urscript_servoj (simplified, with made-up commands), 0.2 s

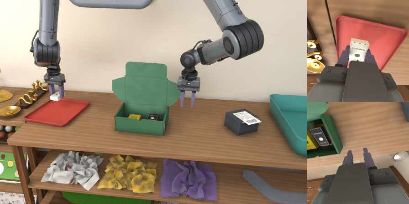R joints -46 32 -5 124 -46 -65 70, 126 -270 1022, 0 0 -100, 2 -100 0, 35. L joints -13 5 34 83 -38 -72 -2, 277 452 932, 0 0 -100, -10 -100 0, 47. Torso joints 756. Base. Camera -966 -308 1544, 89 16 -43, 18 -98 1
right: servoj([-0.8004, 0.5652, -0.0850, 2.1617, -0.8048, -1.1307, 1.2241])
right: rq_move(161)
left: servoj([-0.2250, 0.0872, 0.6007, 1.4560, -0.6622, -1.2499, -0.0374])
left: rq_move(127)
set_torso([0.756])
set_base([0.000, 0.000, 0.0000])

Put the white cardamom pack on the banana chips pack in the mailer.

right: servoj([-0.8016, 0.5660, -0.0849, 2.1622, -0.8037, -1.1300, 1.2238])
left: servoj([-0.3075, -0.0067, 0.5975, 1.6207, -0.6843, -1.3037, 0.0064])
left: rq_move(133)
